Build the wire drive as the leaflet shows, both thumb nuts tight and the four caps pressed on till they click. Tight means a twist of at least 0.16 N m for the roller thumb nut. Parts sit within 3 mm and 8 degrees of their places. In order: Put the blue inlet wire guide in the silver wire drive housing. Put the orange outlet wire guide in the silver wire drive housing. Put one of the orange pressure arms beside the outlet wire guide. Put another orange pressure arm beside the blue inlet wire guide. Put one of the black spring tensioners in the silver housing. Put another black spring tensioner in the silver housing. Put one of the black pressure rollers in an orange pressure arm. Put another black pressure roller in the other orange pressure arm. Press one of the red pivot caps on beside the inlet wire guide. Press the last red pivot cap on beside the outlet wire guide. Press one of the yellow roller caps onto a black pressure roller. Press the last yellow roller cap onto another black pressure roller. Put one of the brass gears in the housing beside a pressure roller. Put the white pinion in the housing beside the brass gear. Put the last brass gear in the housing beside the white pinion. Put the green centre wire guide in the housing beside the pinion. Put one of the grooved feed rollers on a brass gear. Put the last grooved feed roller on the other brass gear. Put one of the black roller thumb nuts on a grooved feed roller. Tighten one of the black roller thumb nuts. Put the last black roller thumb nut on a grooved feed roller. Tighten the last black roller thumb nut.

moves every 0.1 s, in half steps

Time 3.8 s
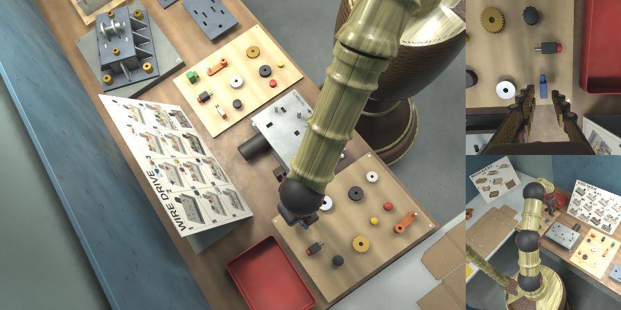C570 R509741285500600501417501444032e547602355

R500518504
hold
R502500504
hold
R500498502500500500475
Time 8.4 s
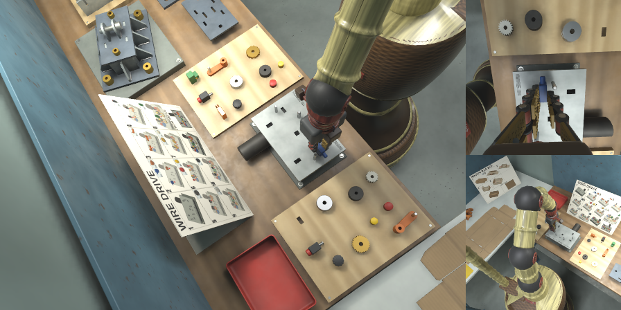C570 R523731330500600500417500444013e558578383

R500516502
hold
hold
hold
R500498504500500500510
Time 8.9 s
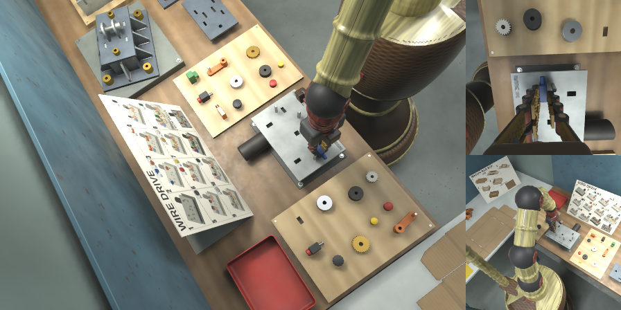C570 R523733330500600500417500444013e557579382

R500498504500500500507
hold
hold
hold
hold
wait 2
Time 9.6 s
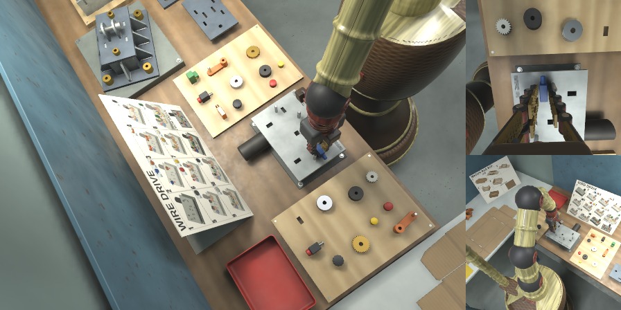C570 R523733330500600500417500444020e557579382

R500486504
R500472504500500500512
R495446507
R483432512
R450448527
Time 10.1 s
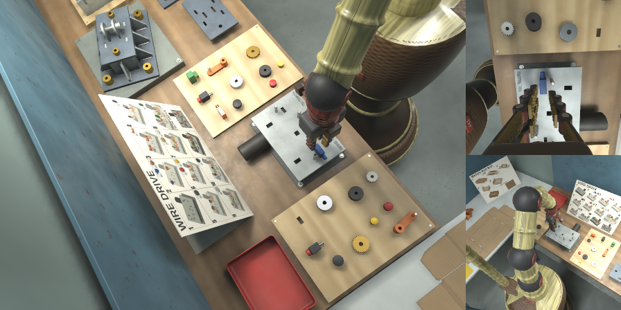C570 R522724331500600500417500444020e560575388

R418480544
R395506555
R391516557
R395520557
R397520559
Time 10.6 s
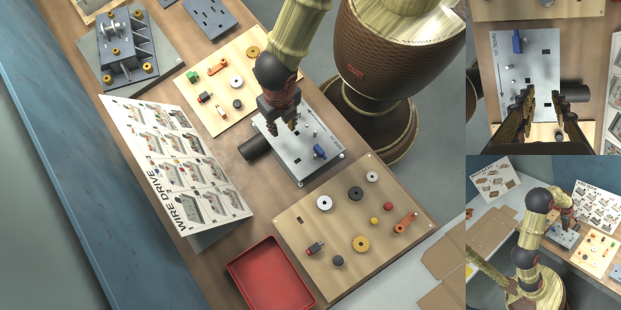C570 R500724341501600499417501444032e548577392

R397518557
R395518557
R395520557
R395520557
R401522554502502502500
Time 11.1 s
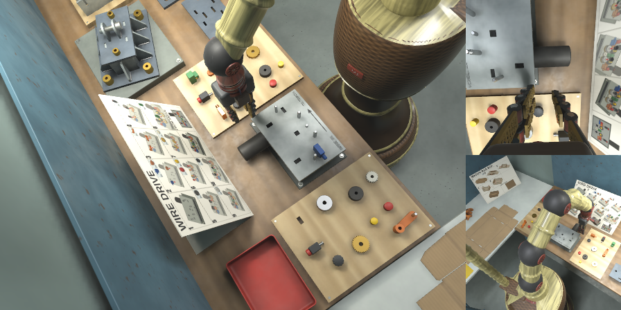C570 R471730356501600499417501444032e532585395

R410522549
R437522536
R466520522
R489512507
hold
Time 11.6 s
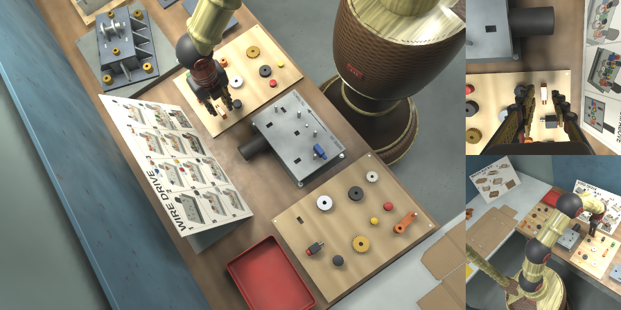C570 R456736364501600500417501445032e522591397

hold
hold
hold
hold
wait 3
R504506500
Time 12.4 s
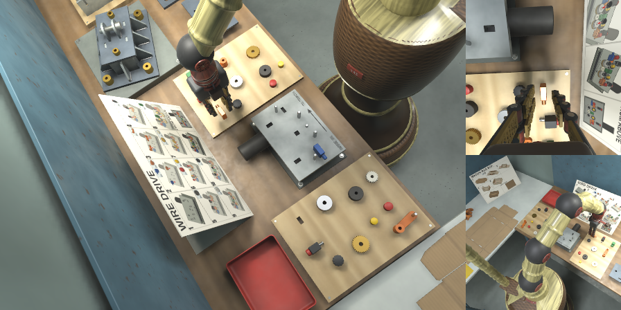C570 R456736364500600500417500445032e522591397

R504514498
R504526498
R504530498
R506528499
R504518502
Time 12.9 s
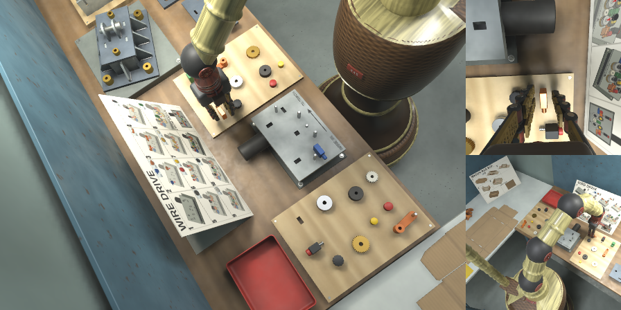C570 R457743363501600500417501445032e520595395

R502506502
hold
hold
R502498500498500500475
hold
hold
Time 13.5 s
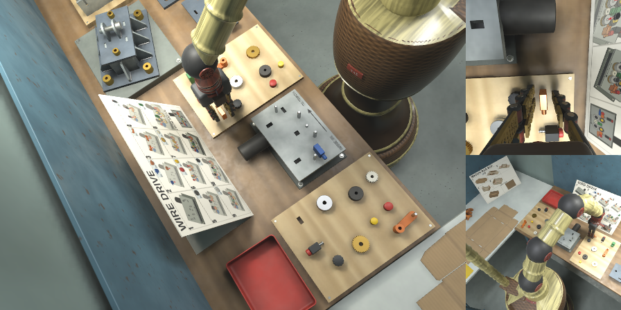C570 R457744363500600499417500445032e519596395

R502496502
hold
hold
hold
hold
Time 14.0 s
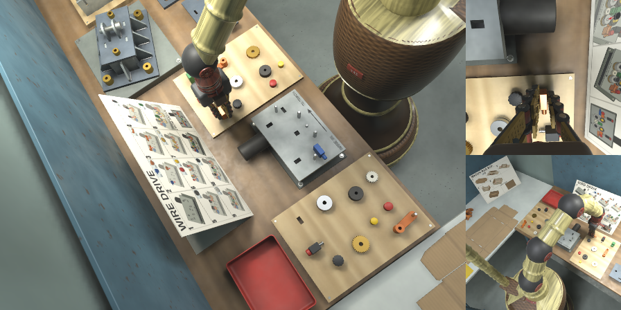C570 R457744363500600499417500445014e519595395

hold
hold
hold
hold
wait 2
R502488500
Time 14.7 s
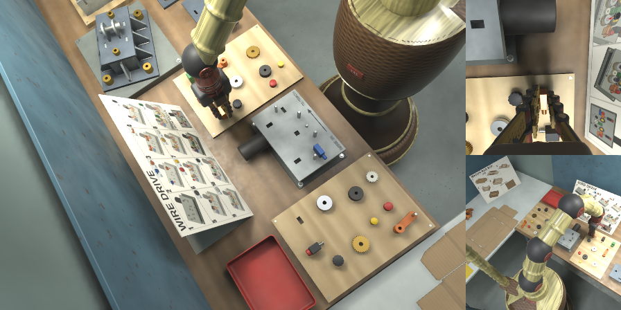C570 R457744363500600499417500445013e519596395

R502476500
R502456500
R504438502
R514418501
R530406499
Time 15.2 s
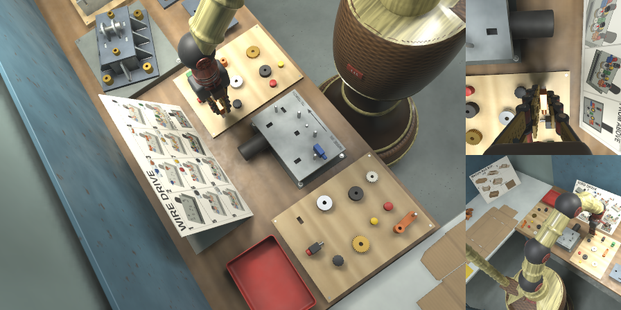C570 R457735363500600499417500445013e525589397

R552410497
R572422495502500500500
R592444493
R599460490
R605472489500502498500
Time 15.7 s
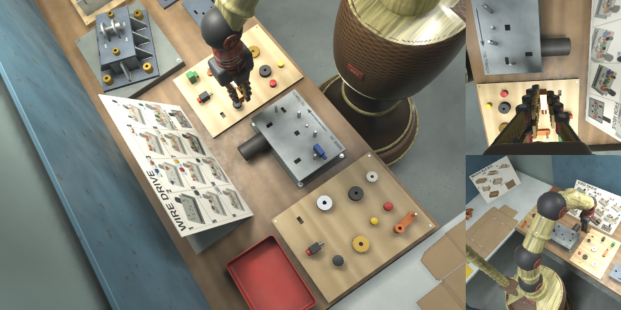C570 R476716362499600500417499445013e543575402

R606476491
R604494494500502498500
R598518494
R574548495e504506479
R544564496e479518468
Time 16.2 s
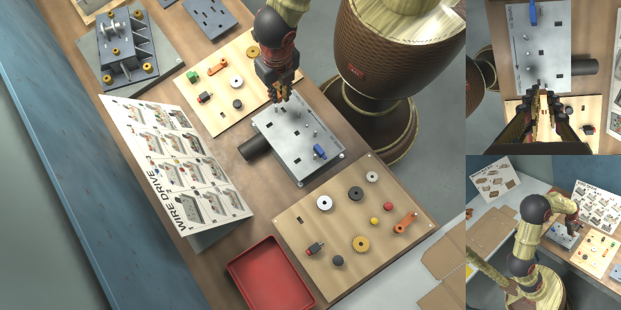C570 R501717360499600500416499446013e556571404

R520558500e469522469
R506538503e478518480
R503514506e489510489
Re493506495
hold
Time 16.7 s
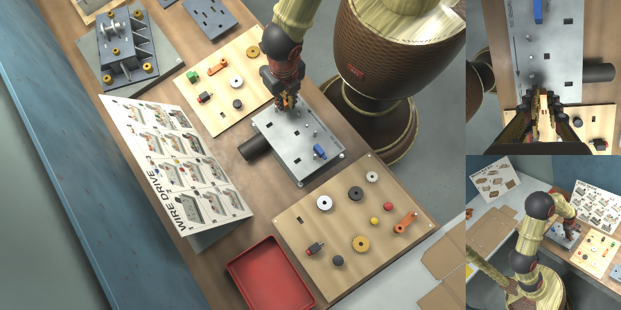C570 R503727360500600500416500446013e552573400

hold
hold
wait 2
R500496502
hold
hold
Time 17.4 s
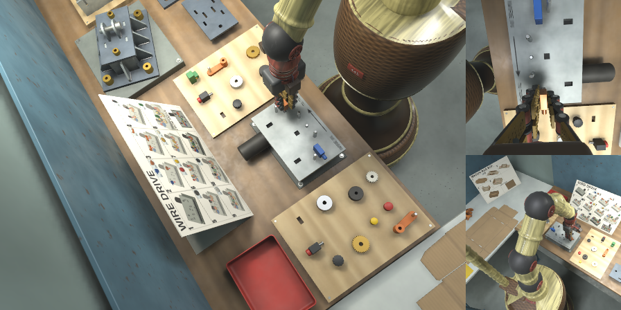C570 R503727360500600500416500446013e552574400

R500506502
R500512502
R500516502
R500512500
R500508502
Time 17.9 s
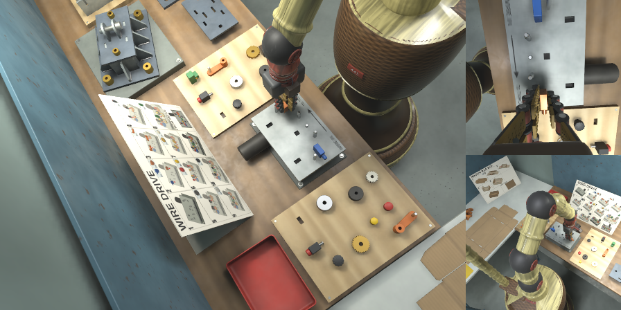C570 R503730360500600500416500446013e550575398

R500504502
R500502502
R500506502
R500508502
R498510502
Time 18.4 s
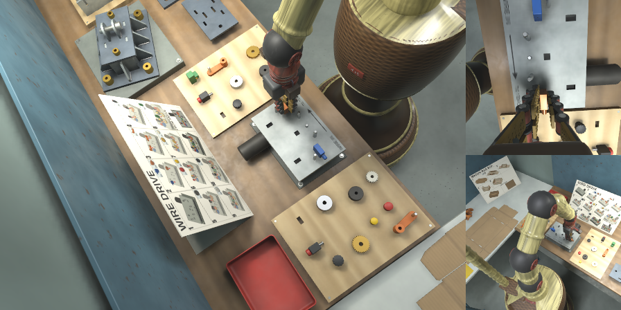C570 R503733359500600500416500446013e548576397

hold
hold
R500500502500500500510
R500500502500500500507
hold
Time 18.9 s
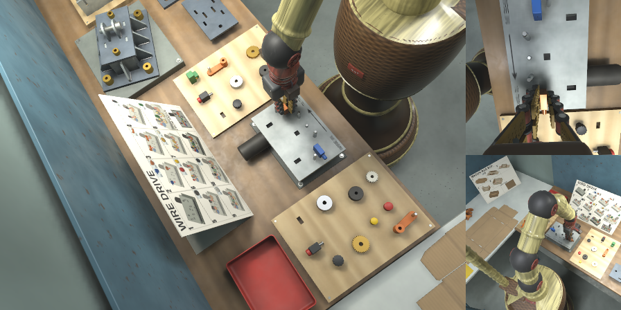C570 R503733359501600500416501446013e548577396

hold
hold
hold
hold
hold
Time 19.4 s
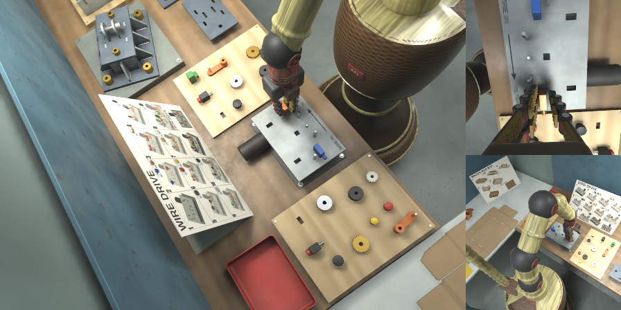C570 R503734359500600500416500446020e548577396

hold
hold
hold
R500496504
hold
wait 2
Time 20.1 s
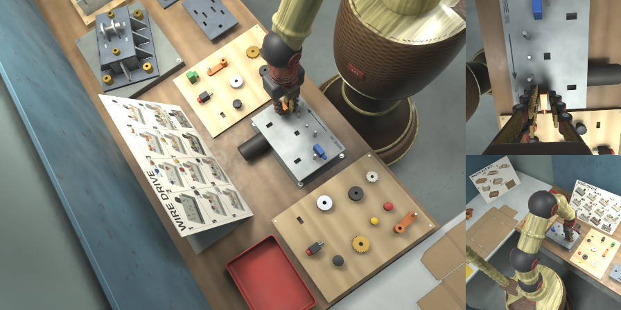C570 R503733360500600500416500446020e548577397

R502488502
R502474502
R504448500500502500500
R511432493500506500518
R533442469500518500500
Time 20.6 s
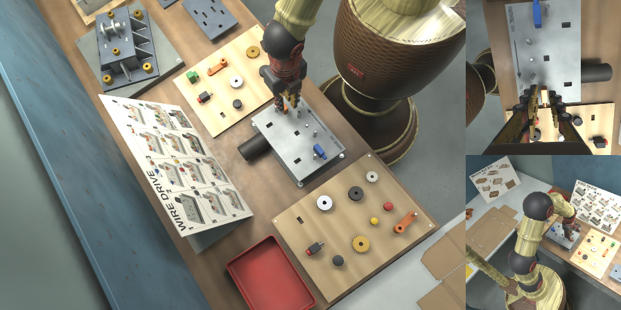C570 R504723358500600500414500449020e553573400

R557466444500530500500
R569492429500538500500
R571504425500540500500
R573512428500542498500
R573510428498542498500
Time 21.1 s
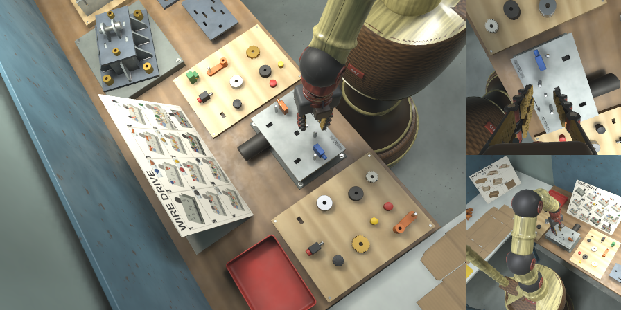C570 R522723340499600501402500480038e561572394

R573510430498540498500
R573510430498540498500
R573512428498540498500
R573512428498540498500
R571512428498540498500
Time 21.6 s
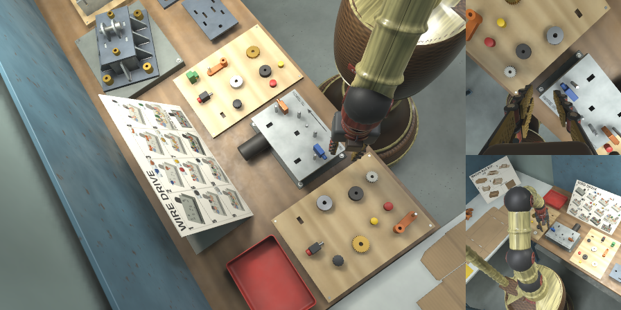C570 R539726324499600501401499512038e567575384

R571512428498542498500
R573512428498542498500
R573510428498540498500
R573510428498540498500
R573510428498540498500
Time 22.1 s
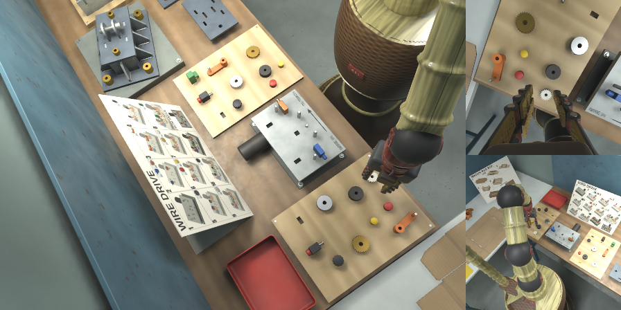C570 R557729305499600501411499546038e574580372

R573512428498540498500
R571512428498540498500
R568512433498538498500
R562512439498536498500
R546516457498526500500
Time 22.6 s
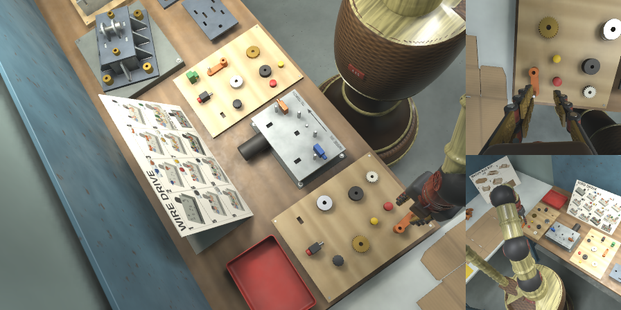C570 R576733286500600501434499575038e582587360

R526518477498514500500
R509512493498506498500
hold
R500496502
hold
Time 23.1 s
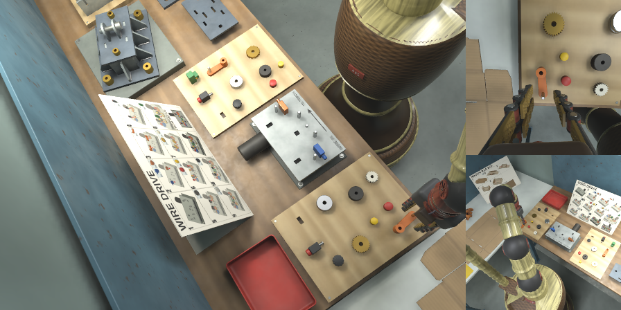C570 R578735284500600501438499578038e583590357

R502498502
R500510502
R498524500498498500500
R498540500
R498548500
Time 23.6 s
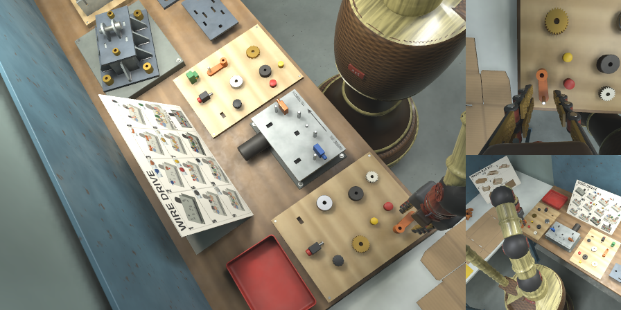C570 R578740284500600500437500578038e583593354

R500540502
R500528504
R500510504
hold
hold
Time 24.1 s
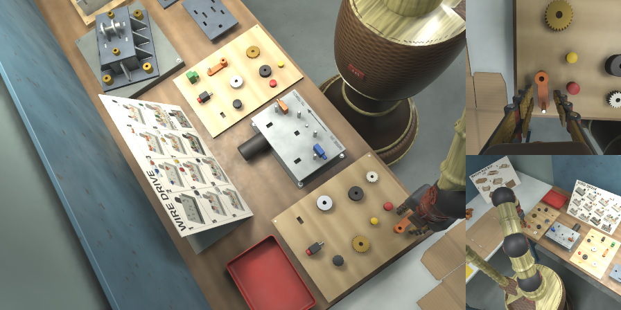C570 R578747284500600500437500578038e583597351

R500496502500500500472
hold
hold
hold
hold
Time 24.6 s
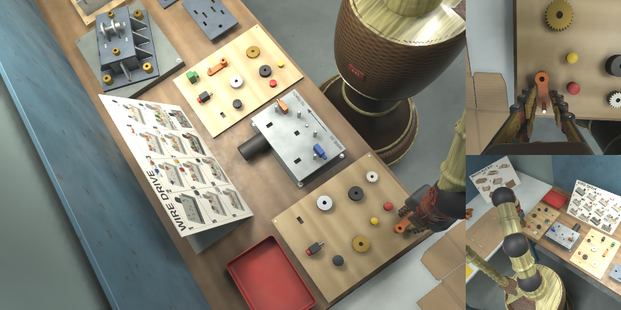C570 R578747283500600500437500578026e583597351

hold
hold
hold
hold
hold
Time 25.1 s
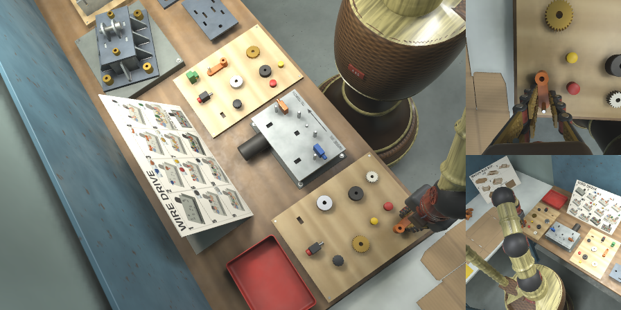C570 R578747284500600500437500578020e583597351

hold
hold
R500484504
R498466504
R495436507500504500500
R485416516500510500500
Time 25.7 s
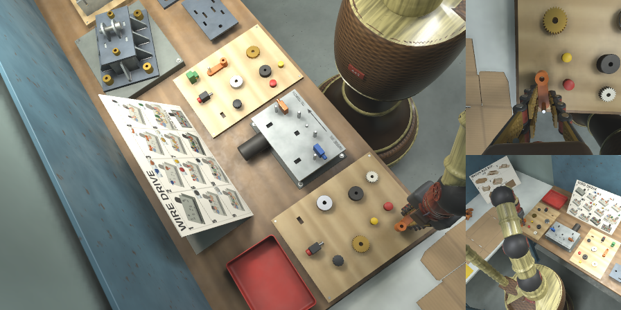C570 R578742284500600500438500578020e583593354

R467410533500522500500
R447422552500534500500
R430446565500544500500
R421470574502550500500
R417484579502552500500
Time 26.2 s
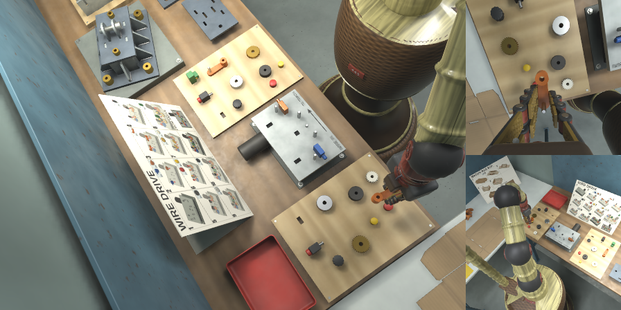C570 R564726297501600499464501593020e577581369

R417488579502554502500
R418490581502554502500
R418492581502554502500
R416492581500554502500
R416490581500554502500
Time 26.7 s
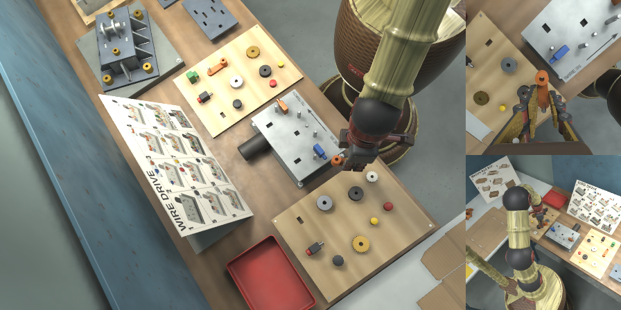C570 R540724318501600499516501599020e569576381

R416490581502554502500
R415490579502554502500
R415492579502554502500
R416492581502554502500
R416490581502556502500
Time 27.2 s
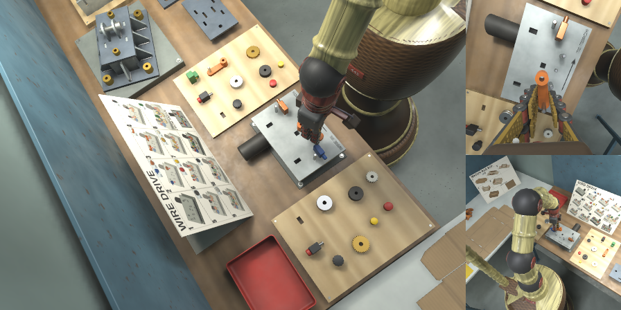C570 R519722337501600500560500580020e561573392

R416492581502554502500
R421500576502550502500
R432510567502544502500
R456520543502530502500
R478524520
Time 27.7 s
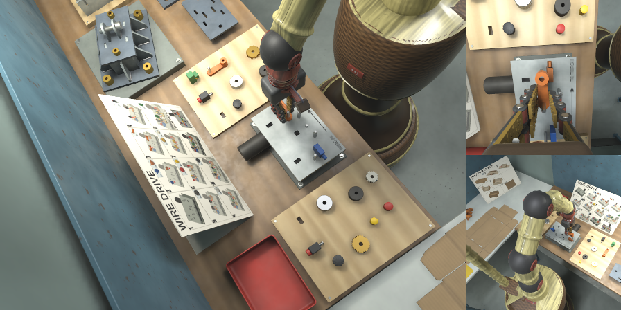C570 R502724352501600500585499553020e553574397

R495516507500504504500
R500504502
hold
hold
R500504502
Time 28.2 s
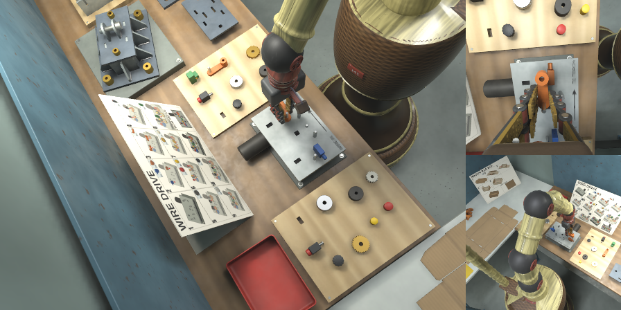C570 R502726352499600500585501553020e552575397

R498508500500498498500
R500510500
R500506500
R500506502
R500508504
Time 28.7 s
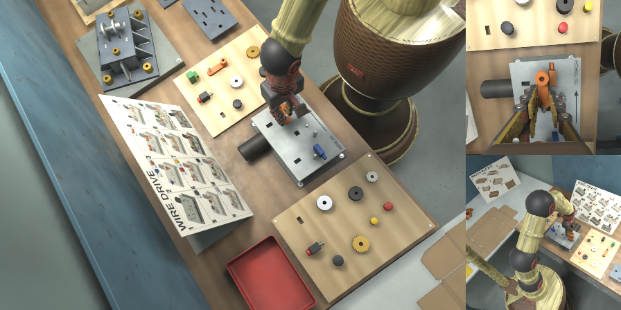C570 R502728352500600500585500553020e550576395

R500518504
R500524502
R500528502
R500526502
R502518502
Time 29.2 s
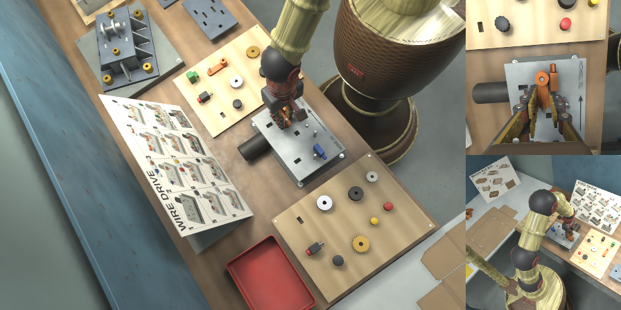C570 R502736352500600500585500553020e547580392

R502510502
R500504504
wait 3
R500500502500500500510
R500500502500500500507
hold
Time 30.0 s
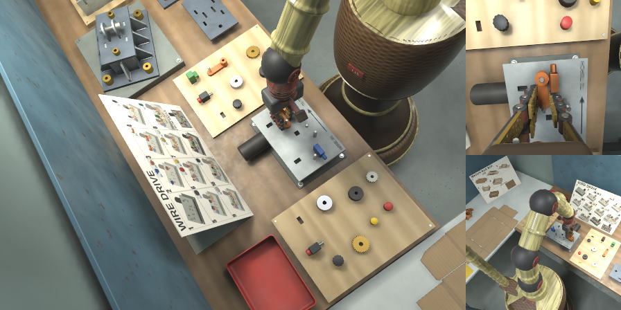C570 R502737352500600500585500553020e546581392

hold
hold
hold
R502498504
hold
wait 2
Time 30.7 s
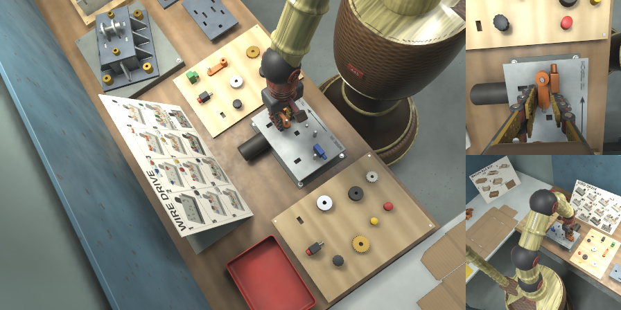C570 R502737352500600500585500553026e546581392

R502488504
R502474504
R500446502
R497428506500498500512
R478428522500482500500
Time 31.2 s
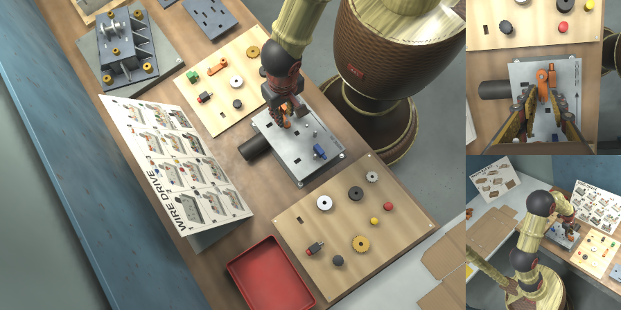C570 R502728352500600500584500554027e551576396

R458444542500464500500
R442474558500450500500
R434498565500444500500
R434516567502442500500
R436518567502442502500
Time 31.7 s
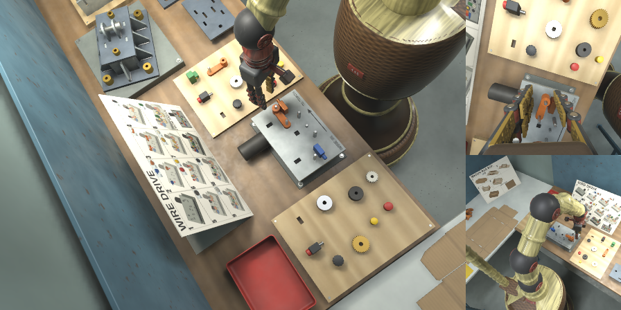C570 R488723366500600499555500583039e547575403

R438516567502442502500
R439514569500442502500
R437514569500442502500
R436514567502442502500
R436516565502442502500
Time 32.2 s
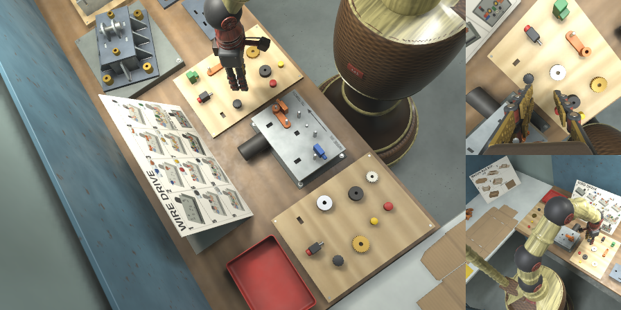C570 R473727380500600499512501599039e536579409

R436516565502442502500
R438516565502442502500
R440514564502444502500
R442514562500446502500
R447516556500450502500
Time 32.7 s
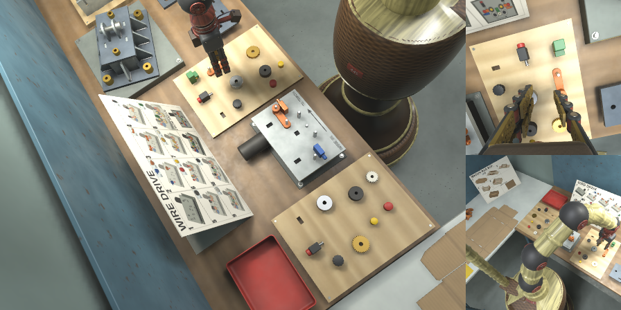C570 R455732398501600499458501591039e524585415

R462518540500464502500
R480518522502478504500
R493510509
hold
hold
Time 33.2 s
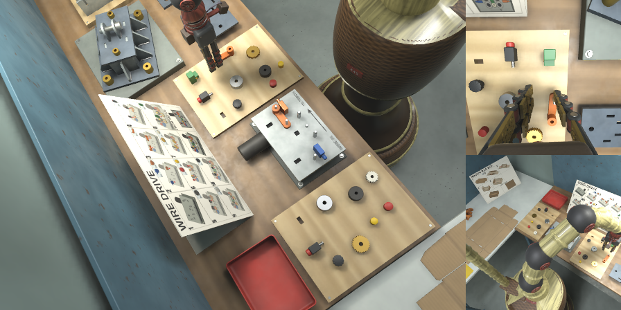C570 R449736404500600500442500581039e519589417

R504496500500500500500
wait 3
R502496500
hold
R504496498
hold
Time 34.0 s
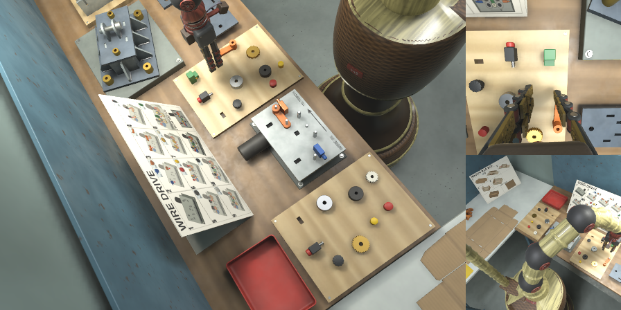C570 R449736404500600500442500581039e519589417

hold
hold
R507496511500502500500
R513496525500504500500
R525496550500510500500
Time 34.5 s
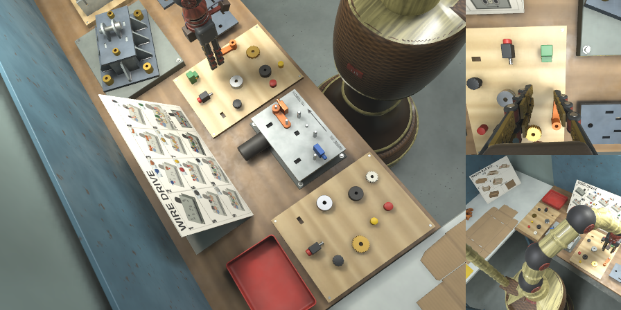C570 R450736407500600500443500582039e520588418

R533500567500512500500
R535514569500512500500
R528528554500510500500
R515542529502506500500
R505544510
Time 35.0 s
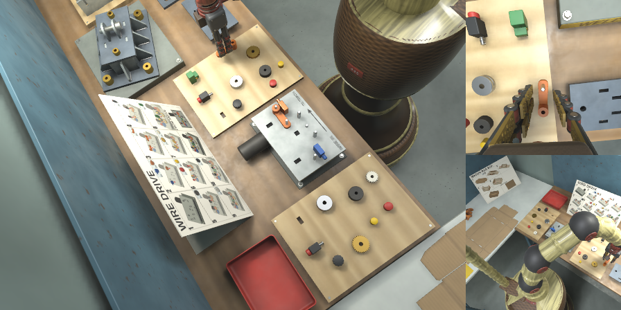C570 R456741420500600499451501587039e520589425

R504538500
R502522498
R504508500
hold
hold
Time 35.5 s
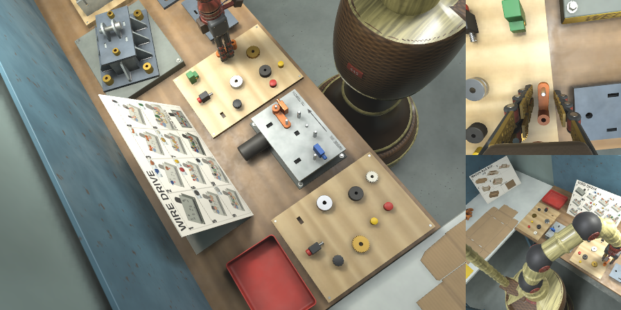C570 R456747420500600500451500587039e517592424

R502498500500500500472
hold
hold
hold
hold
hold
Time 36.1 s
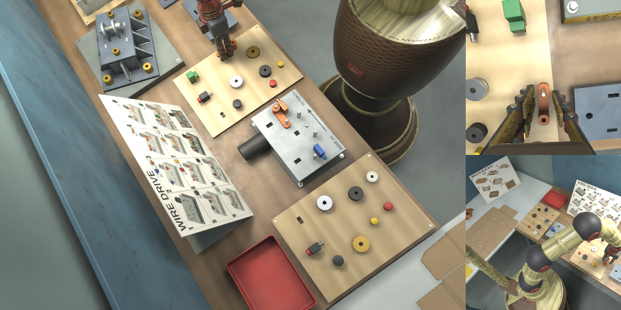C570 R456747420500600500450500587029e516593424

hold
hold
hold
hold
hold
